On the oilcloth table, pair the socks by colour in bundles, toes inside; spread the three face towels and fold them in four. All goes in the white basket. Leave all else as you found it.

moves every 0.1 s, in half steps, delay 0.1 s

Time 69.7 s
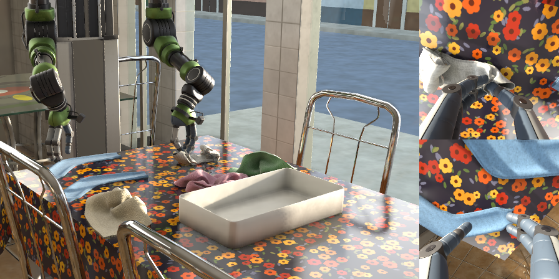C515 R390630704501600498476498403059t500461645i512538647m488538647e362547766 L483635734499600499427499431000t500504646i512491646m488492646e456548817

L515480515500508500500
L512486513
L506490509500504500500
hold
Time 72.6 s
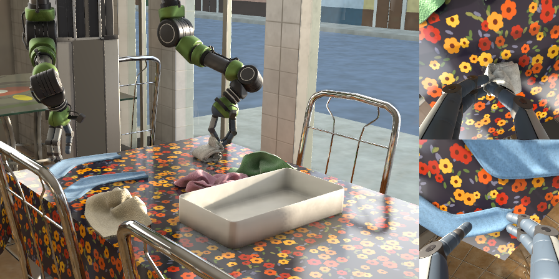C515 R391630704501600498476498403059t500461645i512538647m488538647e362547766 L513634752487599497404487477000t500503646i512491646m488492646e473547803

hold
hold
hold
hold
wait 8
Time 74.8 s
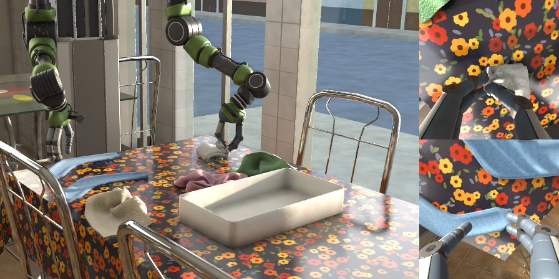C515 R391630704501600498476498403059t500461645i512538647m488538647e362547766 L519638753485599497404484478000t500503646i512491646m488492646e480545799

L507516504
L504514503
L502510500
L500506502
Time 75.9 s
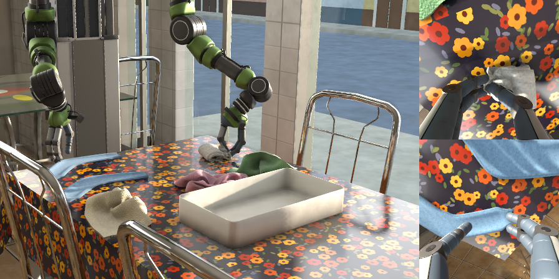C515 R390630704501600498476498403059t500461645i512538647m488538647e362547766 L520642754485599497404485478000t500503646i512491646m488492646e483544798

L509494504498502498500t500512499i500490500m500489500
L511492504501502496500t500532501i500477501m500473501
L513488505501500494500t500533501i500473501m500473501
L511486504501500494500t500528500i500476500m500477500
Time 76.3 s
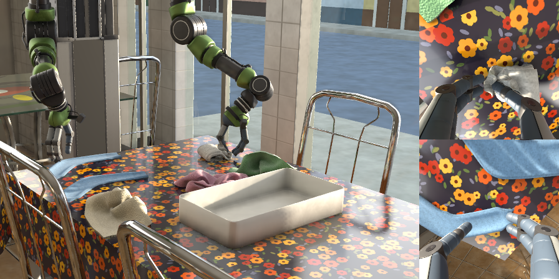C515 R391630704501600498476498403059t500461645i512538647m488538647e362547766 L522641754486599497403486479026t500521646i512478647m488477647e484544798

L509482504501500494500t500513499i500487499
L505482503501500494500i500494500m500494500
L504480503502500492500t500501500m500498500
L500480502
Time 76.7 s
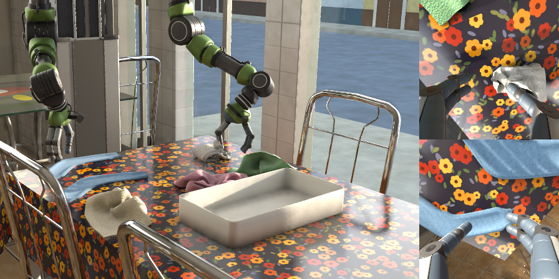C515 R391630704501600498476498403059t500461645i512538647m488538647e362547766 L524638755490599497403489479062t500540645i512461646m488461647e482544799

L498480502501500494500
L496480499501500494500
L496480499501498494500
L494480501501498494500
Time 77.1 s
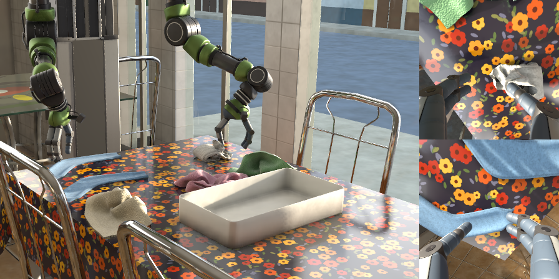C515 R391630704501600498476498403059t500461645i512538647m488538647e362547766 L524635755494600498402493479062t500540645i512461647m488461647e478545801

L494480501501498494500
L491482502501498494500
L490482500
L490482500501498496500
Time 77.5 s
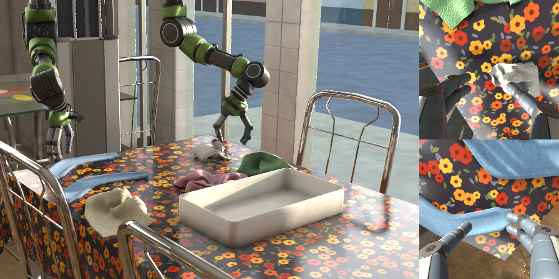C515 R390630704501600498476498403059t500461645i512538647m488538647e362547766 L523632755497600499403497478062t500540645i512461647m488461647e474546803

L490484500501498496500
L490486500501498496500
L492488500
L492492500500498498500
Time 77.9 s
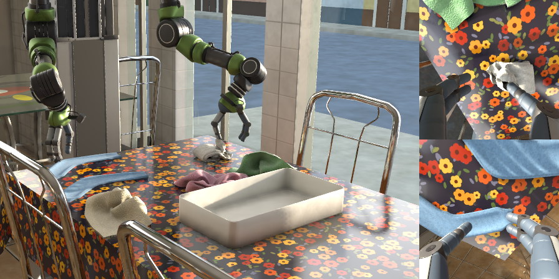C515 R390630704501600498476498403059t500461645i512538647m488538647e362547766 L522629754499600500403499476062t500540645i512461647m488461647e471547805

L494496501
hold
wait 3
Rt500501500i500499500m500499500 L496498501t500499500i500501500m500501500
R498500502t500505500i500495500m500495500 L480494500t500495500i500505500m500505500
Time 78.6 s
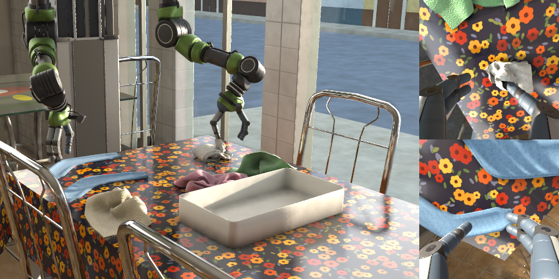C515 R391630704501600498476498403059t500461645i512538647m488538647e362547766 L521628754500600500403500476062t500540645i512461647m488461647e470547805

R496500501 L457490499500498500500
R494500501502498500500t500505500i500495500m500495500 L425484497500496500500t500495500i500505500m500505500
L399482493500492500500t500495500i500505500m500505500
R494500499502498500500t500509498i500492498m500492498 L385482492498492500500t500493499i500505499m500505499
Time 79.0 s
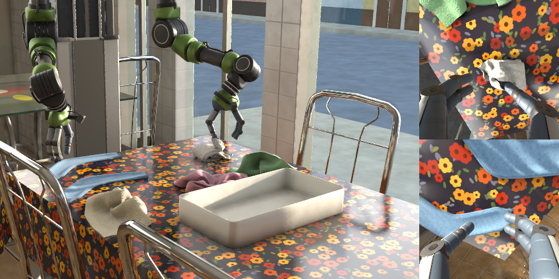C515 R390631704501600498476498403051t500466645i512533647m488533647e362547766 L515627754500600500403500475053t500536645i512465647m488465647e465548808

R494502499t500503499i500497499m500497499 L379486493498492500500t500498500i500503500m500502500
R494502499498498500500t500499501i500500499m500500501 L380490495498492500500t500494499i500505499m500505499
R494502501i500502501m500503501 L380492495500492502500t500501500i500500501m500500501
R494502501496498499500i500502501 L380494495500492502500i500499500
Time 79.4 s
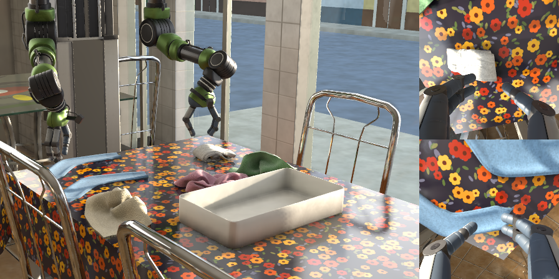C515 R389631703501600499477499403042t500470645i512529646m488529646e363547765 L495624752501600500405501470044t500531645i512470646m488470646e453548819

R494502501 L380496495500492502500
R494502501 L380500497498490502500m500499500
R494504501500498500500 L380502497498490502500
R494504499 L380506497498490502500
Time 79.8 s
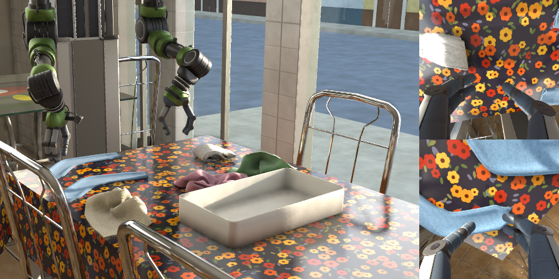C515 R388631703501600497478497402047t500467646i512531647m488531647e363547766 L474624751500600500406500465045t500531645i512469646m488469647e449547830

R494504499500498500500 L380510497500490502500
R494504499500498500500 L382514498500490502500
R494506499 L382516498500490502500
R494508499502498500500 L382520500498490502500
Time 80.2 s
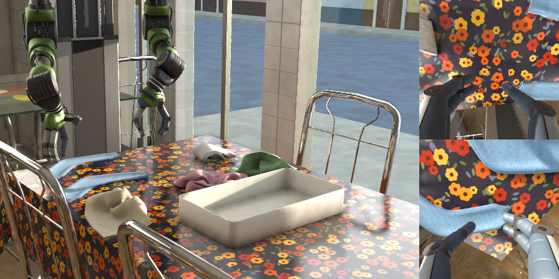C515 R387632703501600497479498402047t500467646i512531647m488531647e363547766 L453625751500600500409501459046t500532645i512469646m488469647e453545839

R494510499506498501500 L382524498498490502500
R494512499 L384532498498490502500
R494516499502498500500 L391540495500492502500
R492528498500498500500 L407552497500494502500
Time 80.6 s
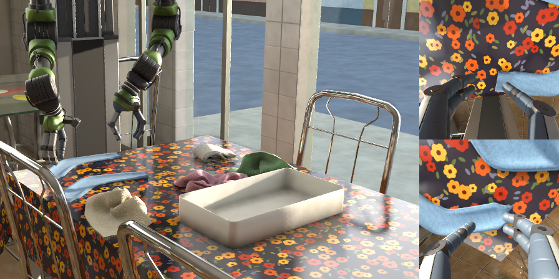C515 R386634702501600500481500402047t500467646i512531647m488531647e364548764 L432629750501600500411500454046t500532645i512469646m488469647e462545839

R492538500 L426560495
R494542501 L454560496
R498540502 L476550497
R500526502 L492532500
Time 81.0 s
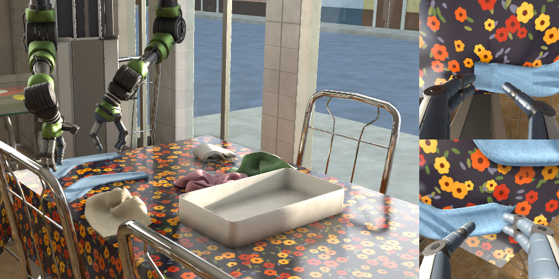C515 R385640702501600500481500402047t500467646i512531647m488531647e364548761 L418639750500600500413500451046t500532645i512469646m488469647e465547830

L498516502
R500502502
hold
hold
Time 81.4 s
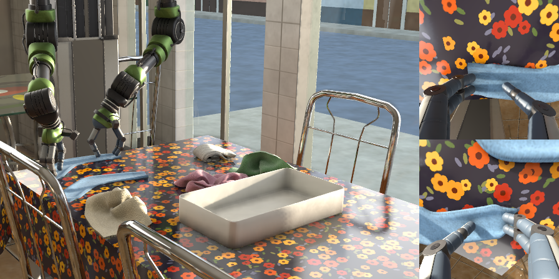C515 R385643702501600500481500402047t500467646i512531647m488531647e365548760 L417643749500600500413500451046t500532645i512469646m488469647e464547828

R500500502
L500502500
R500502502 L500504502
L500506502
R500502502 L500506502
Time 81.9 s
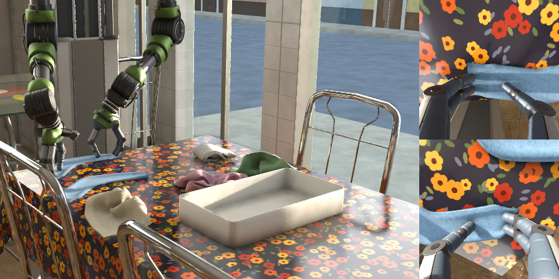C515 R385644702501600500481500402047t500467646i512531647m488531647e365548760 L417644749500600500413500451046t500532645i512469646m488469647e464547828

hold
L500504502i500501500
hold
Rt500501499
Rm500499500 L500504502t500501501m500501500
Li500501501
hold
Ri500498500m500498500 Lt500499500i500502500m500502500
R500502502t500504501i500495500m500495500 L498504500t500495500i500505500m500505500
R501502504m500495500 L496504499
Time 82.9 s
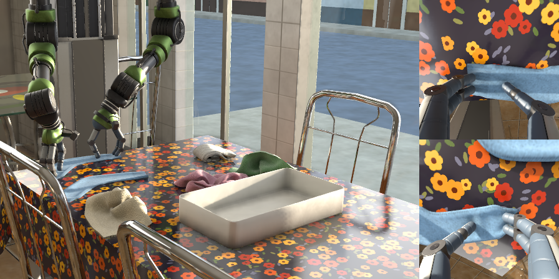C515 R385644702501600500481500402045t500469645i512531647m488530647e365548760 L417644749500600500413500451045t500531646i512469647m488470646e464547827

R501502506t500504500i500495500m500495500 L494504499t500495500i500505500m500505500
R502502509t500505500i500495500m500495500 L494504499t500495500i500505500m500505500
R502502509t500505500i500495500m500495500 L494504499t500495500i500505500
R502502511t500505500i500495500m500495500 L494504499t500495500i500505500m500504500
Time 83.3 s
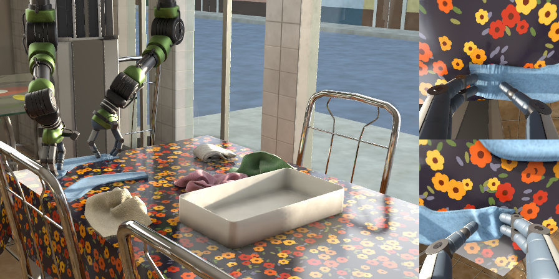C515 R385644703501600500481500402034t500474645i512525647m488525647e365548761 L416644748500600500413500451034t500525646i512474646m488475646e464548826

R500502508t500505500i500495500m500495500 L494504499t500495500i500504500m500504500
R500504508t500505500i500495500m500495500 L494504499t500495500i500504500m500504500
R502502509t500505500i500495500m500495500 L494504499t500495500i500504500m500504500
R502502509t500505500i500495500m500495500 L492504498t500495500i500504500m500504500
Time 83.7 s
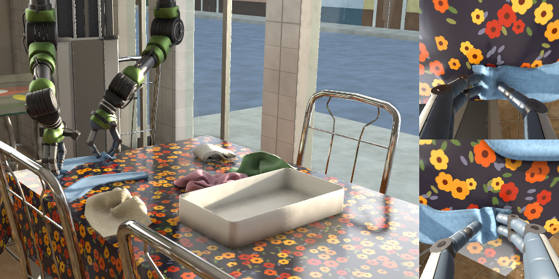C515 R385644704501600500482500402024t500479645i512520647m488520647e364548762 L415644748500600499413499452025t500521646i512479646m488479646e463548825

R501502506t500505500i500495500m500495500 Lt500495500i500504500m500504500
R499504504t500505500i500495500m500495500 Lt500495500i500504500m500504500
Rt500505500i500495500m500495500 Lt500495500i500504500m500504500
R500502502t500505500i500495500m500495500 Lt500495500i500504500m500504500
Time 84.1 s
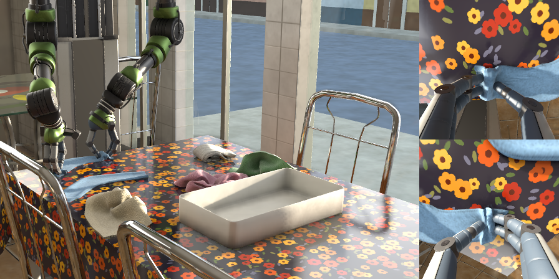C515 R386644706501600500482500402013t500484645i512514647m488515646e364548762 L414644747499600499413499451015t500515645i512483646m488483646e463548825

Rt500505500i500495500m500495500 Lt500495500i500504500m500504500
Rt500505500i500495500m500495500 Lt500495500i500504500m500504500
R500504500t500505500i500495500m500495500 Lt500495500i500504500m500504500
Rt500505500i500495500m500495500 Lt500495500i500504500m500504500
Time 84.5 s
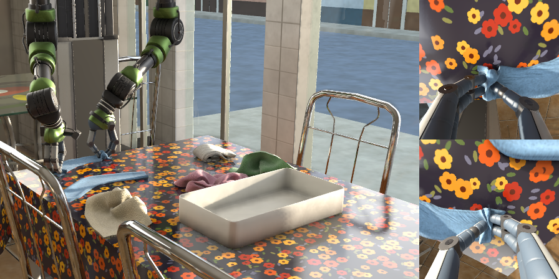C515 R386644706501600500482500402003t500489645i512509647m488509646e364548763 L414644747499600499413499451005t500510645i512487646m488487646e463548825

Rt500501500i500494500m500495500 Lt500495500i500504500m500504500
R500504500i500494500m500494500 Lt500495500i500504501m500504501
R500504500t500500499i500493499m500494499 Lt500500499i500504500m500505500
Rt500510496i500493496m500494497 Li500505500m500506500
